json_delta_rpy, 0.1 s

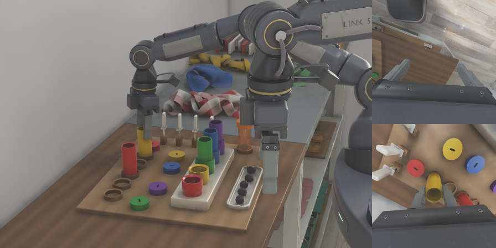R 664 -318 90, 5 2 -100, -47 88 0, 37. L 361 381 325, 0 0 -100, 0 100 0, 110. Base. Camera 415 1267 758, 8 -92 -37, -100 -7 -2

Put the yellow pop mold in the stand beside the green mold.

{"right": {"position": {"x": -0.6, "y": 0.8, "z": 7.1}, "grip": 0.29}}
